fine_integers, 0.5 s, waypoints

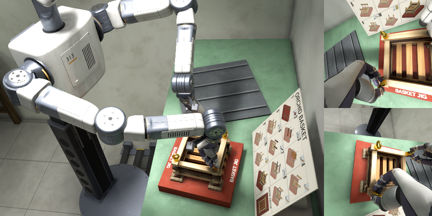R 665 -24 177, 45 -13 -88, -81 36 -47, 9, tips 15 35 124, 23 58 125, 7 60 125, -10 41 59, -21 41 53. L 489 110 176, -35 -31 -88, -56 -68 47, 9, tips 16 -35 124, 24 -60 125, 6 -57 124, -10 -42 57, -21 -41 52. Base. Camera 968 -679 1198, -43 57 -70, 86 49 -12
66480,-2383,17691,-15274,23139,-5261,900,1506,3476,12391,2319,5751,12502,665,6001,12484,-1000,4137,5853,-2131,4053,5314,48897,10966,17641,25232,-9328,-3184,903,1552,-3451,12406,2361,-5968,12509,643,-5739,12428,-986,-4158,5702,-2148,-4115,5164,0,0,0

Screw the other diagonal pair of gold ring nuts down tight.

66407,-2165,18188,-11000,26017,-6060,1032,1488,3339,12344,2299,5832,12469,666,6114,12468,-968,4134,5916,-2103,4003,5348,49079,11038,18172,23360,-13903,-4302,1054,1523,-3313,12466,2292,-6086,12534,643,-5806,12473,-978,-4186,5791,-2165,-4084,5236,-1,6,1
